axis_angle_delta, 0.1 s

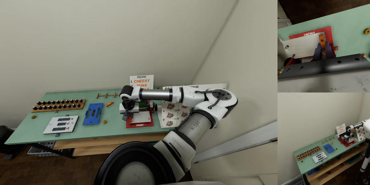R 559 24 95, -1 0 -100, 0 100 0, 12. Base. Camera 249 -6 657, 68 -5 -73, -8 -100 0

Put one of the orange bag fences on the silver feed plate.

gripper: 2.7
base: 0.0 0.0 0.0
